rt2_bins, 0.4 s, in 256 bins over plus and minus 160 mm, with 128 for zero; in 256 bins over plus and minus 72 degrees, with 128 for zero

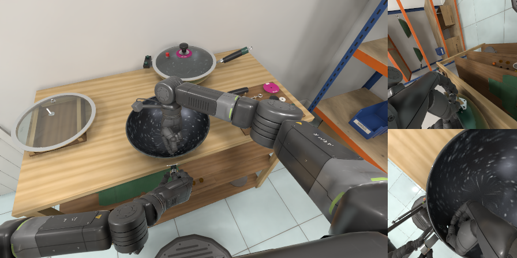R 403 0 61, -81 -12 -57, 53 26 -81, 0, tips 18 36 106, 19 54 107, 7 44 68, -10 41 61, -22 40 55. L 318 3 80, 88 -1 -47, 14 96 24, 18, tips 16 -28 124, 24 -59 125, 7 -63 125, -10 -43 56, -22 -42 51. Base. Head -10 52. Camera 66 -12 630, 60 -11 -79, -17 -98 0

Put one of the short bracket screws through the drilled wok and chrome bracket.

0 128 128 128 128 128 128 255 128 128 128 128 128 128 128 128 128 128 128 128 128 128 128 136 128 132 133 131 125 247 128 128 128 128 128 128 128 128 128 128 128 128 128 128 128 128 128 128 128 128
